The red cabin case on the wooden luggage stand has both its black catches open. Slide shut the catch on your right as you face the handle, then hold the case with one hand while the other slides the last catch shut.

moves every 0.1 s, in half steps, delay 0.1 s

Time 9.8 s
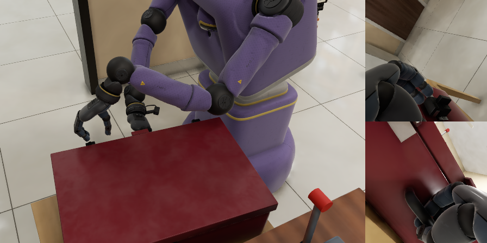C541 R477705447496577436530440426000t517537603i526545604m507545604e482650555 L449674434514597481596492526042t516493606i526435606m507435606e533657455

L556450532493526477500m500493501
L564458535495526477500m500494500
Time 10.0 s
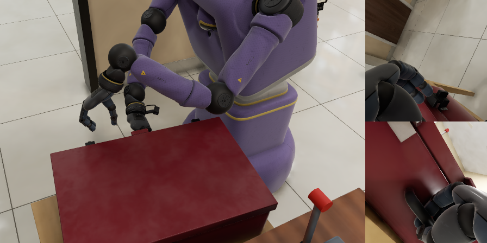C541 R477705447496577436530440426000t517537603i526545604m507545604e482650555 L454668437520595476597483516044t516493606i526433606m507433606e533655453

L570466537495526477500
L573474538496526475500e518494479
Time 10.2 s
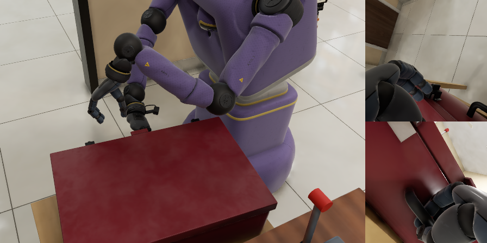C541 R477705448496577436530440426000t517537603i526545604m507545604e482650556 L461663441526592472597475507049t516493606i526428607m507428607e534654451

L577480540493528477500e532474452
L583484542493528477500e545450427
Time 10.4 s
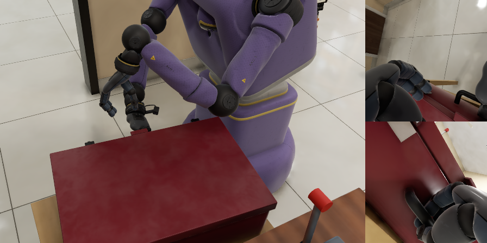C541 R477705448496577436530440426000t517537603i526545604m507545604e482650556 L469661445531589468594466498050t516492606i526427606m507427606e536654449

L587494543496526475500e547440425
L589502542496526475500e542444441
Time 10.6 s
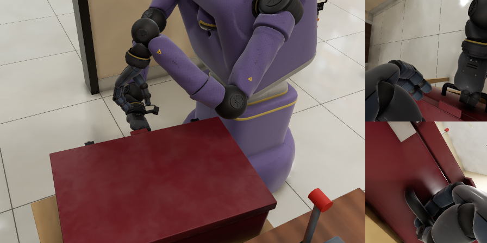C541 R477705448496577436530440426000t517537603i526545604m507545604e482649555 L478659449535585461590458489050t516492606i526427606m507427606e542649441

L589508542496526475500e539454454
L590512540495524477500e533462465
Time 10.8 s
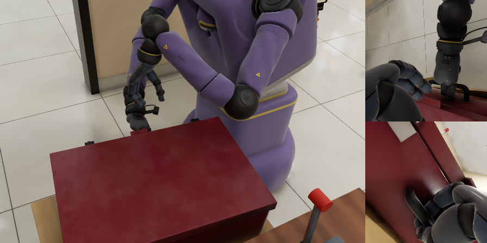C541 R477705448496577436530440426000t517537603i526545604m507545604e482650556 L488660453538581456584450481050t516492606i526427606m507427606e547642434

R507482498 L588518539495524477500e529464472
L584524538496526475500e523464476
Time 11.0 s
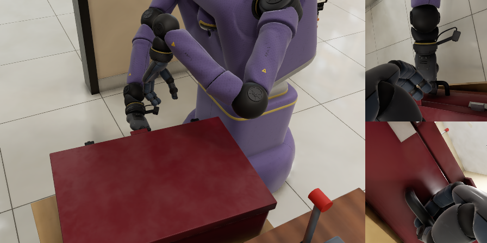C541 R477705448496577436530440426000t517537603i526545604m507545604e482650556 L498661457541576450577442474050t516492606i526427606m507427606e551638430

L577526533497524478500e517466481
L567526528496522482500e513474488
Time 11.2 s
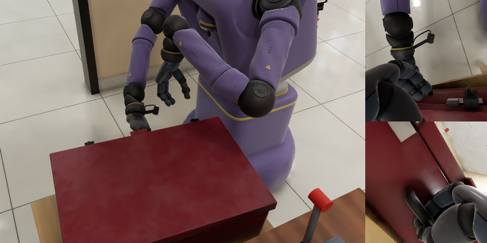C541 R477705447496577436530440426000t517537603i526545604m507545604e482650555 L507664461542572444568435468050t516492606i526427606m507427606e553634427

L542518519498514487500e506484494
L518506508e501494498
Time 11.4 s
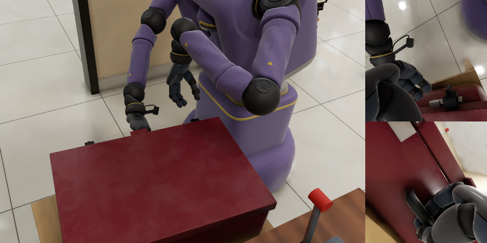C541 R477705448496577436530440426000t517537603i526545604m507545604e482650555 L514667464542568440560429463050t516492606i526427606m507427606e555631426

hold
L499496502500500500500
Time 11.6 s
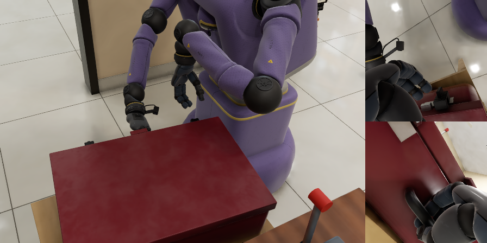C541 R477705448496577436530440426000t517537603i526545604m507545604e482649555 L517668465543566439558428462050t516492606i526427606m507427606e555630425

L501494503
L518506510498508495500e498496499
